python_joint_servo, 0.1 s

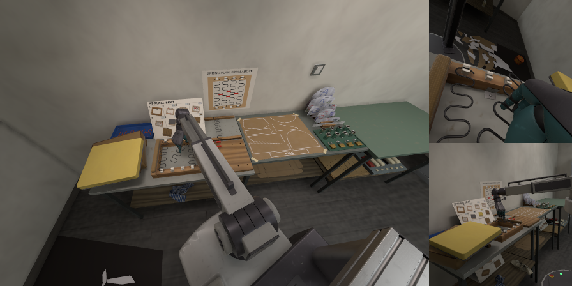R joints 6 84 201 22 -103 -130, 662 -9 917, 8 -11 -99, -58 81 -14, 43, tips 15 3 122, 15 90 122, 7 32 73, -8 29 66, -17 31 58. Torso joints 706. Base. Camera 20 130 1683, 55 -34 -76, -52 -85 0
arm.servo_j([0.101, 1.459, 0.201, 0.386, -1.796, -2.273])
arm.gripper.move(0.043)
arm.move_thumb(0.015, 0.003, 0.122)
arm.move_index(0.015, 0.090, 0.122)
arm.move_middle(0.007, 0.032, 0.073)
arm.move_ring(-0.008, 0.029, 0.066)
arm.move_little(-0.017, 0.031, 0.058)
torso.move(0.706)
base.move(0.000, 0.000, 0.000)

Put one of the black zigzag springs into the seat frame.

arm.servo_j([0.014, 1.458, 0.228, 0.317, -1.860, -2.458])
arm.gripper.move(0.029)
arm.move_thumb(0.015, 0.011, 0.122)
arm.move_index(0.015, 0.083, 0.123)
arm.move_ring(-0.008, 0.029, 0.064)
arm.move_little(-0.016, 0.031, 0.059)
